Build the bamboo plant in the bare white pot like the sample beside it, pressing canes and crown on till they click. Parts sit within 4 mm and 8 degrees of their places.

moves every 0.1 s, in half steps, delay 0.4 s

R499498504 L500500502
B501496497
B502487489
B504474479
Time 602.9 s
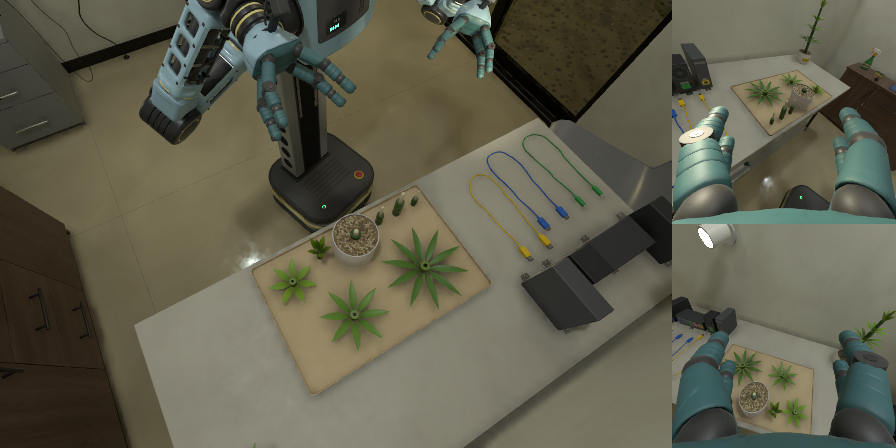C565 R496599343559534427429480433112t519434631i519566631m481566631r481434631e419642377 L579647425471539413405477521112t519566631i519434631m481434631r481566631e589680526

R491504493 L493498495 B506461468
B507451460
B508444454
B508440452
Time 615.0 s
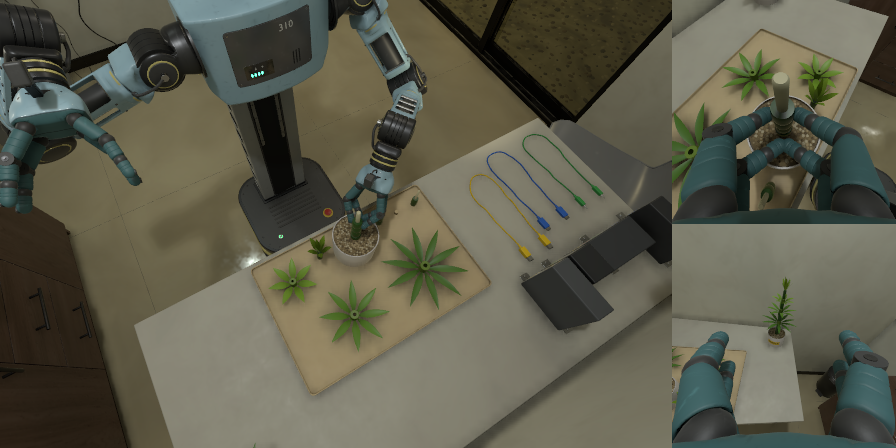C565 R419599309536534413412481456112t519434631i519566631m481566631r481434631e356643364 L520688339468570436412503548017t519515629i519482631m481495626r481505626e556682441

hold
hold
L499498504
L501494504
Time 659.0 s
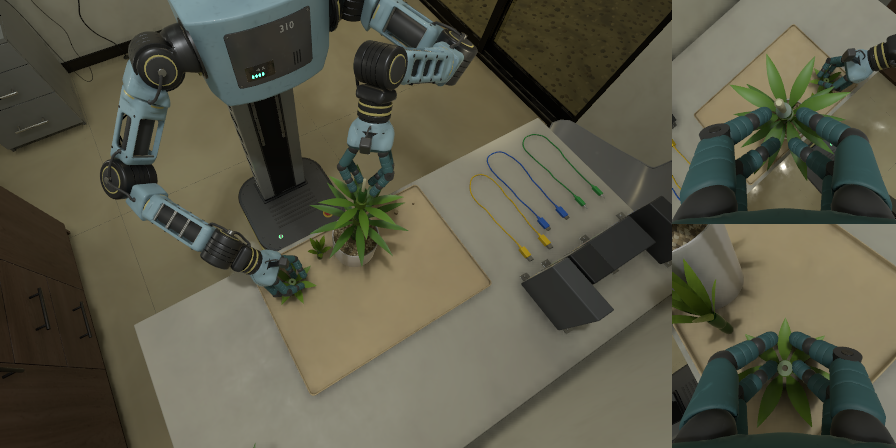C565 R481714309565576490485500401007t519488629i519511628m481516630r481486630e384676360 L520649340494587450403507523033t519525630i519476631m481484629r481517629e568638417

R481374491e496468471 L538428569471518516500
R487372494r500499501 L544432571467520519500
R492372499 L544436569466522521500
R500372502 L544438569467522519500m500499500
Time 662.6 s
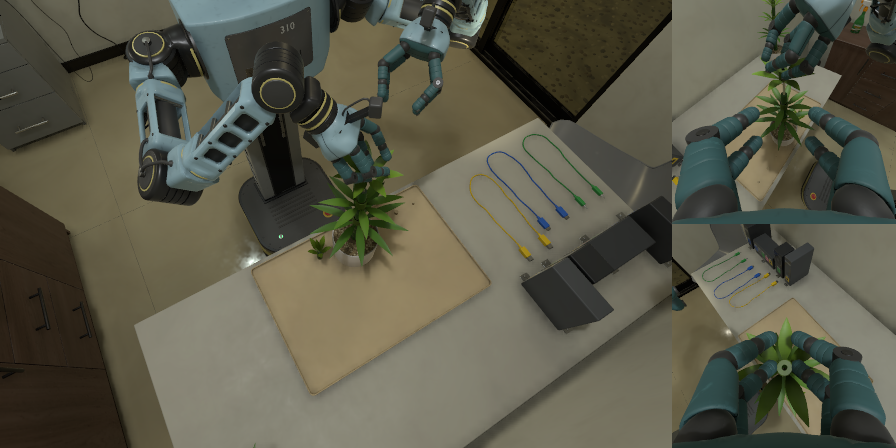C565 R521624334565575490485500401014t519485631i519515631m481516631r481485631e430635335 L534619367463558427411500545050t519533631i519467631m481467631r481532631e582643451

hold
hold
hold
hold
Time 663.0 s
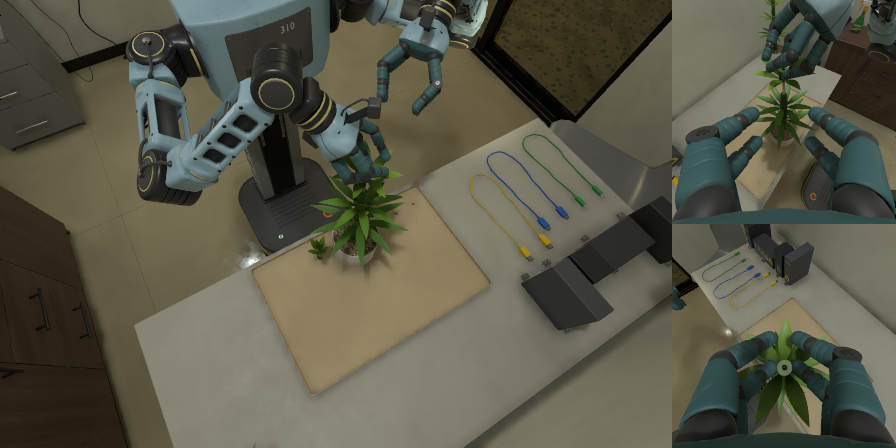C565 R521625334565575490485500401014t519485631i519515631m481516631r481485631e430635335 L534619367463558427411500545050t519533631i519467631m481467631r481532631e582643451

R496502501m500495499
R496504501r500505498
R496508501
R496510501
R498512502
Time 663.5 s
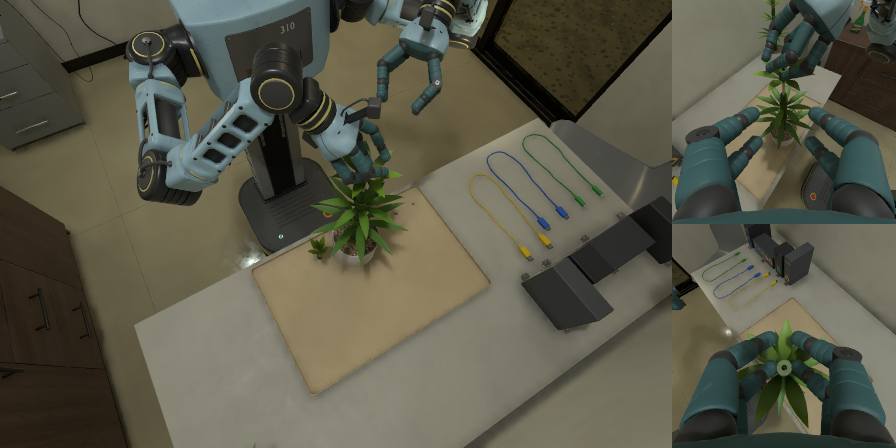C565 R521625334565575490485500401014t519485631i519515631m481515631r481485631e430635335 L534619367463558427411500545050t519533631i519467631m481467631r481532631e582643451

R498514502
R498514502m500494498
R498512502
R498512502
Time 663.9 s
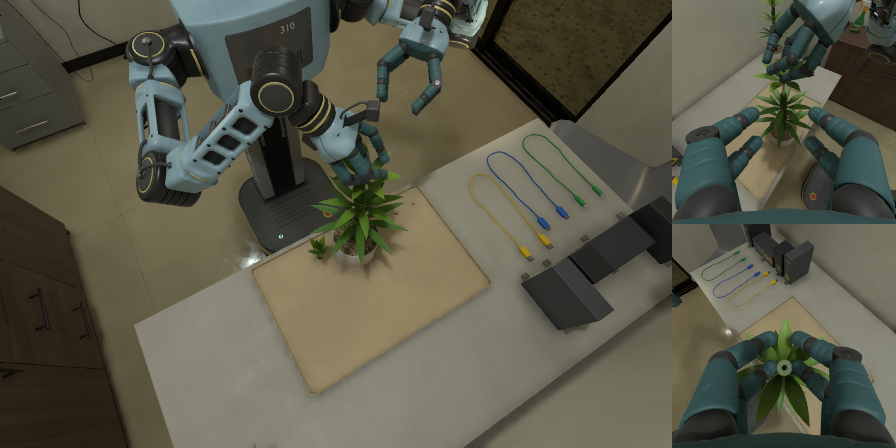C565 R521626334565575490485500401014t519485631i519515631m481516631r481485631e429636335 L534619367463558427411500545050t519533631i519467631m481467631r481532631e582643451

R498512502
R498512502
R498512502
R498512502
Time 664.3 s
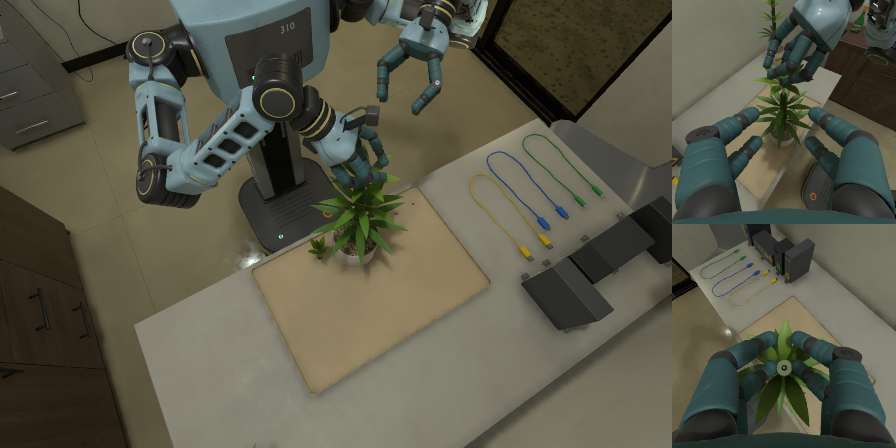C565 R521629334565575490485500401014t519485631i519515631m481515631r481485631e428638335 L534619367463558427411500545050t519533631i519467631m481467631r481532631e582643451

R498512502
R498512502
R498512502
R496512501
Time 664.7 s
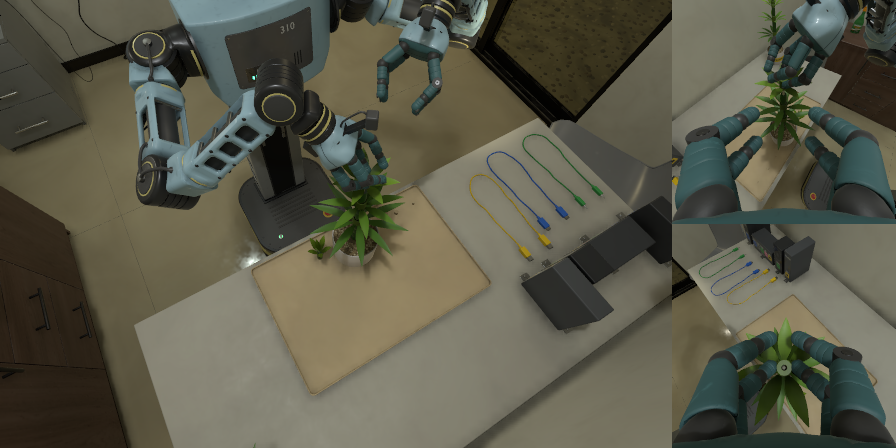C565 R521631334565575490485500401014t519485631i519515631m481515631r481485631e427639335 L534619367463558427411500545050t519533631i519467631m481467631r481532631e582643451

R496514501r500506498
R498514502
R498514502
R498512502
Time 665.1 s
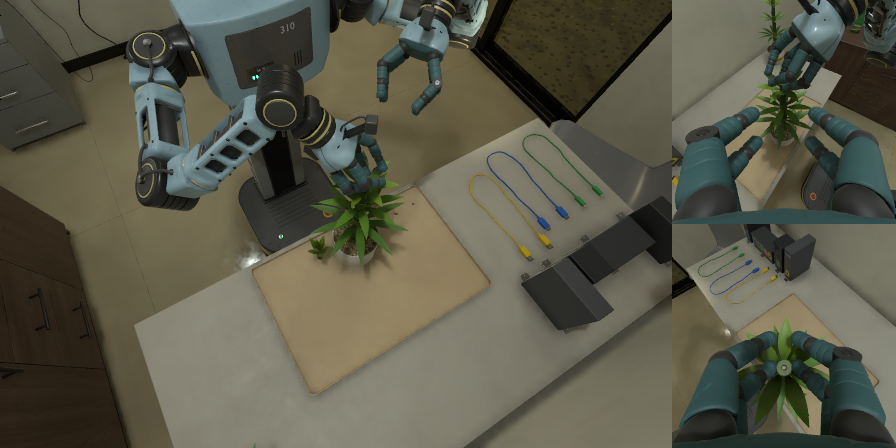C565 R521633334565575490485500401014t519485631i519515631m481515631r481485631e427640335 L534619367463558427411500545050t519533631i519467631m481467631r481532631e582643451

R498510502
hold
Rm500494498
hold
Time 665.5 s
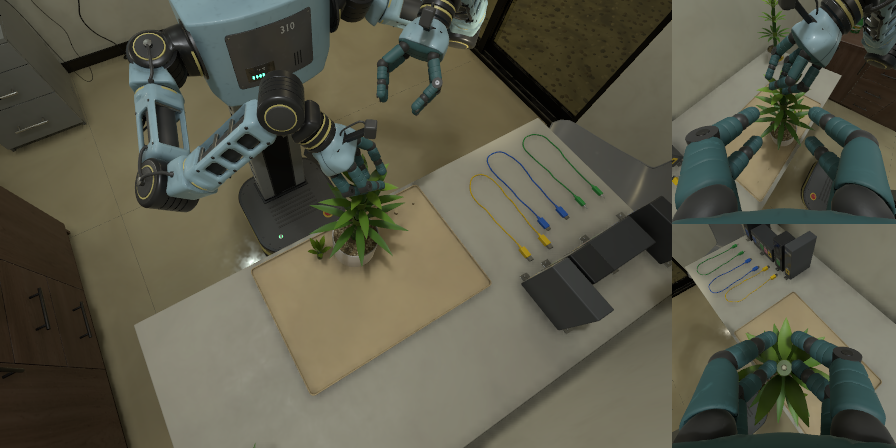C565 R521636334565575490485500401014t519485631i519515631m481515631r481485631e426642335 L534619367463558427411500545050t519533631i519467631m481467631r481532631e582643451

hold
Rt500491501i500509501m500503499r500497499
R498500502t500491501m500505499r500495499
Rt500493500i500507500m500506499r500494499
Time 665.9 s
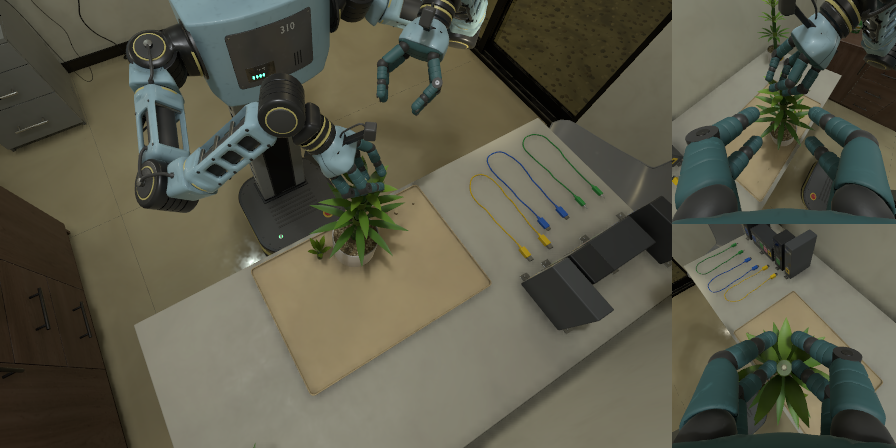C565 R521637334565575490485500401014t519485631i519515631m481515631r481485631e425643335 L534619367463558427411500545050t519533631i519467631m481467631r481532631e582643451

R496498501m500506500r500494500
R488488502r500496501
R475476504m500503501r500497501
R448474508500498500500e474504498
R422480510500496498500
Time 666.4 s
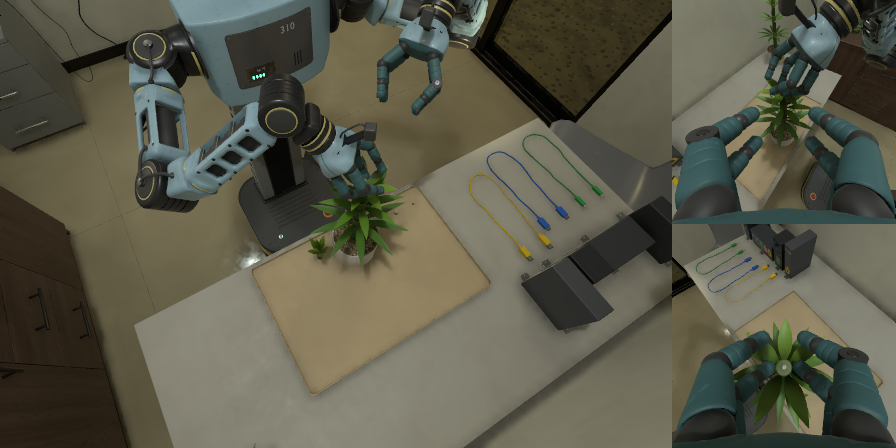C565 R521637334565575490485500401030t519477631i519523631m481520630r481480630e425643335 L534619367463558427411500545050t519533631i519467631m481467631r481532631e582643451

R396504508500494498500
R382528506501492496500
R382554502501492496500
R391574498501490496500
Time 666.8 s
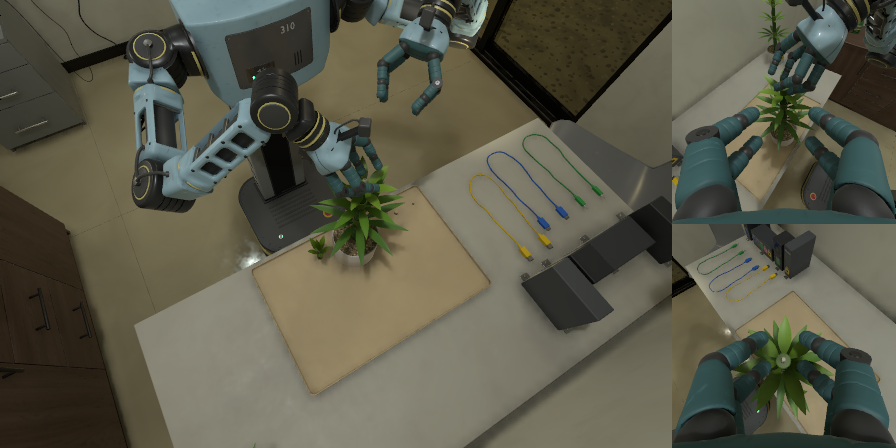C565 R517634335565575490485500401031t519476631i519523631m481523631r481477631e423642334 L534619367463558427411500545050t519533631i519467631m481467631r481532631e582643451

R406594494501488496500
R417606489499488496500
R427614485499488496500e381540575
R438618484499488496500
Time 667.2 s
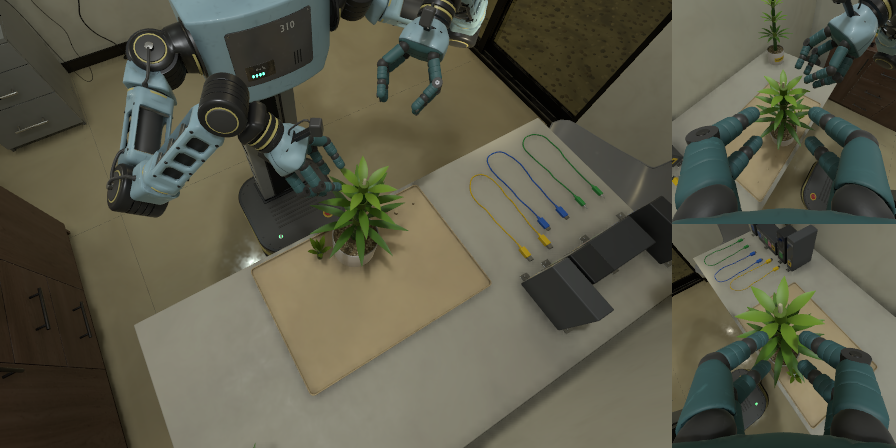C565 R497639335568573493489500401031t519476631i519523631m481523631r481477631e400651337 L534619367463558427411500545050t519533631i519467631m481467631r481532631e582643451

R446622482501488496500
R454624481501488496500
R462626482501490496500
R469628481499490496500
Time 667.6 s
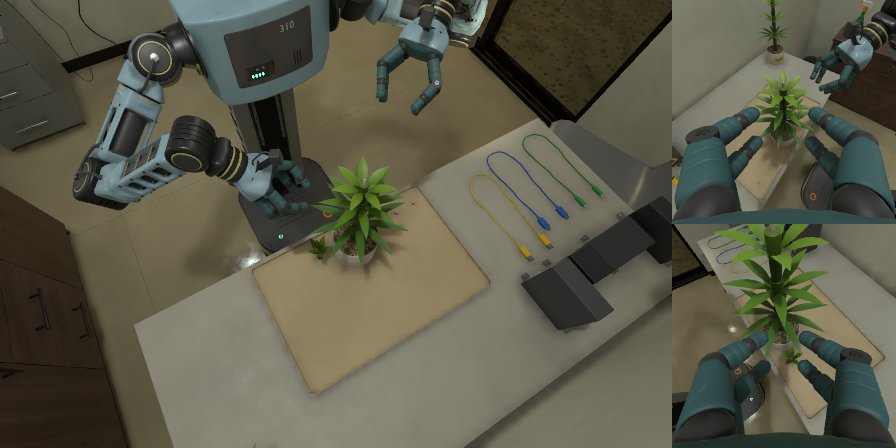C565 R483657333571571498497500400031t519476631i519523631m481523631r481477631e378659349 L534619367463558427411500545050t519533631i519467631m481467631r481532631e582643451

R478630483499490496500
R486630484499490496500
R502624486498492498500
R516614488498494498500
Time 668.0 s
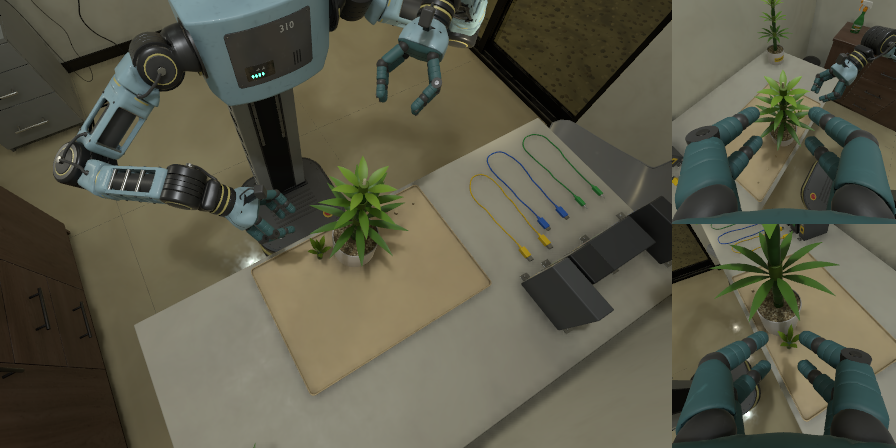C565 R476675330573569503503501400031t519476631i519523631m481523631r481477631e369660357 L534619367463558427411500545050t519533631i519467631m481467631r481532631e582643451

R527586494
R530556501500498500500
R522526503
hold
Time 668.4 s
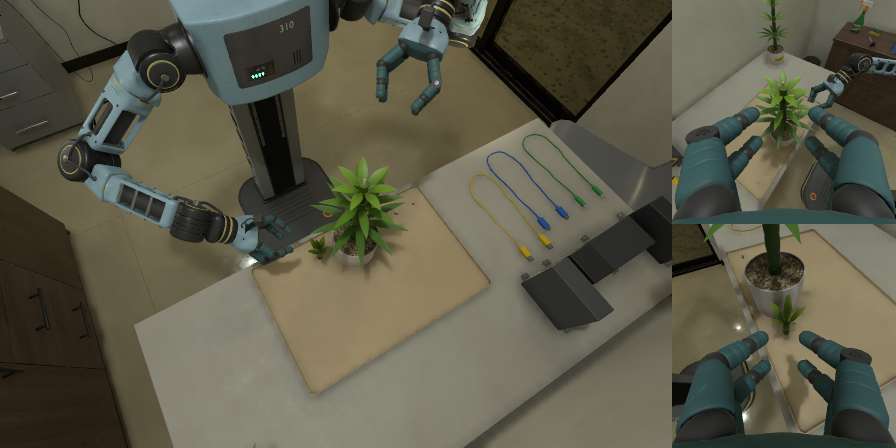C565 R474700326575566507510500400031t519476631i519523631m481524631r481477631e370668364 L534619367464558427411500545050t519533631i519467631m481467631r481532631e582643451

hold
hold
hold
hold
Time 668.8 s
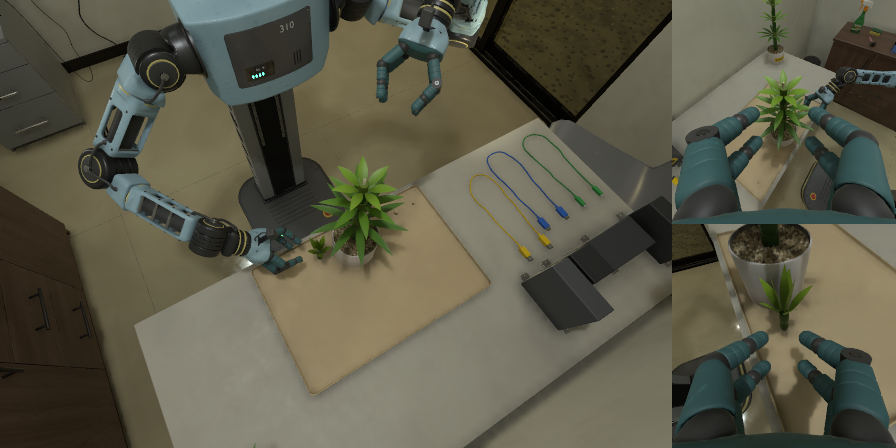C565 R478710326575566509511500401031t519476631i519523631m481523631r481477631e374672364 L534619367464558427411500545050t519533631i519467631m481467631r481532631e582643451

R500500500
hold
hold
R500498502
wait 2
R510504502
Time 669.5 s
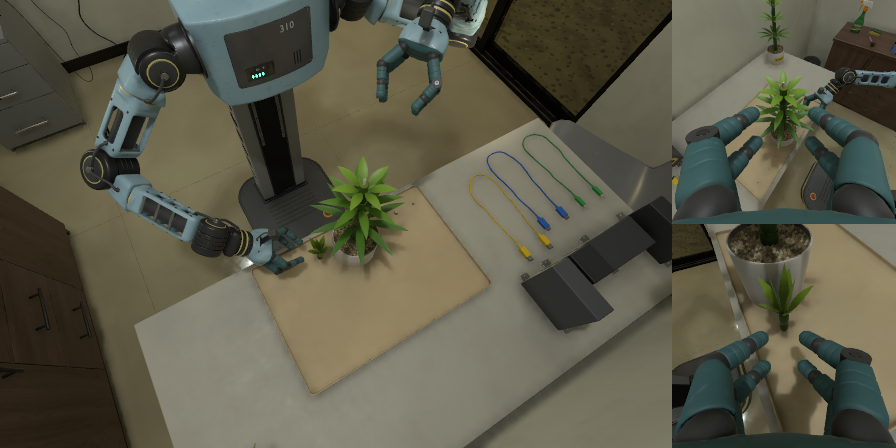C565 R479710326575566508511500401031t519476631i519523631m481523631r481477631e374672364 L534619367464558427411500545050t519533631i519467631m481467631r481532631e582643451

R520510503
R530516505
R534520505
R536520505
R534518505
R528514504
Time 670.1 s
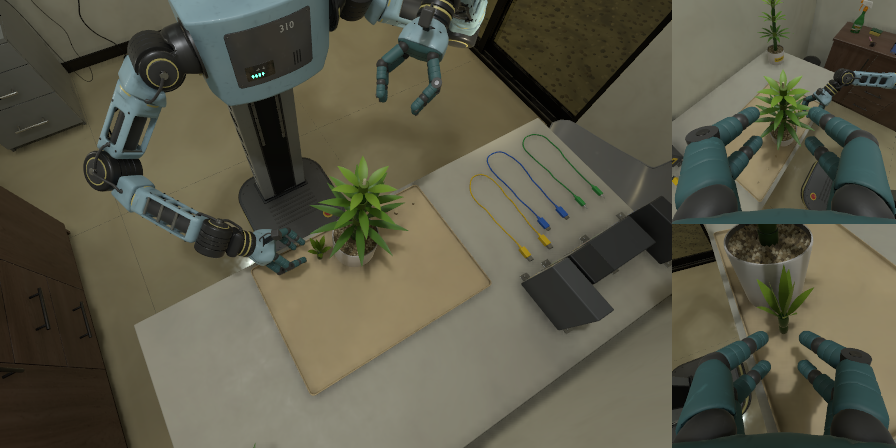C565 R481711326575566509511500401031t519476631i519523631m481523631r481477631e376673364 L534619367464558427411500545050t519533631i519467631m481467631r481532631e582643451

R522512503
R518508503
R512506504
R506502503
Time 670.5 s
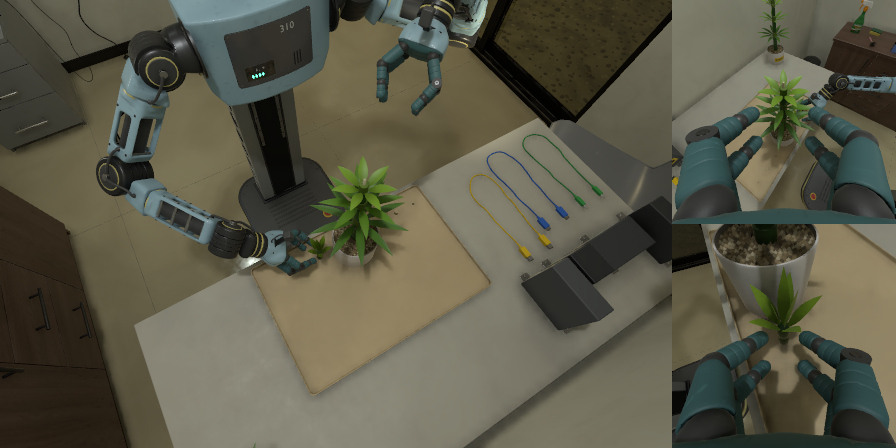C565 R487715327575566509511500401031t519476631i519523631m481523631r481477631e381677363 L534619367464558427411500545050t519533631i519467631m481467631r481532631e582643451

R502500502
hold
hold
R498500502t500505500i500495500m500495500r500505500
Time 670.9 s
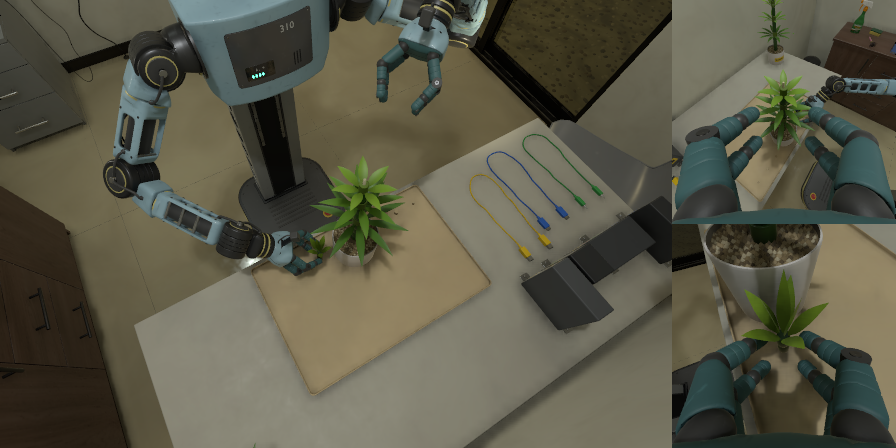C565 R490717327574566508511500401031t519476631i519523631m481523631r481477631e384678363 L534619367464558427411500545050t519533631i519467631m481467631r481532631e582643451

R498502502
Rt500505500m500495500r500505500
Rt500505500i500495500m500495500r500505500
Rt500505500i500495500m500495500r500505500
Rt500505500m500495500r500505500
Rt500505500i500495500m500495500r500505500
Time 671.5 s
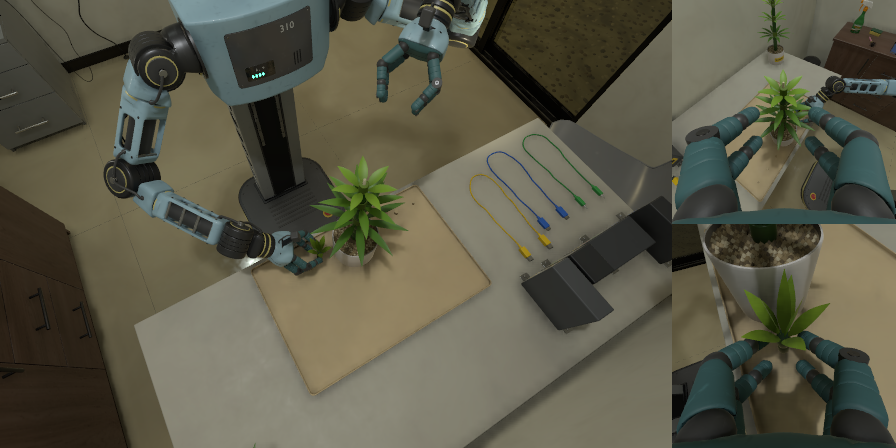C565 R490717327575566508511500401023t519481631i519520631m481520631r481480631e384679363 L534619367464558427411500545050t519533631i519467631m481467631r481532631e582643451

Rt500505500i500495500m500495500r500505500
R500488502t500500499i500501500m500495500r500505500
R498474502t500499499i500500499m500495500r500505500e500498498
R490456498i500500499m500495500r500505500e492492497
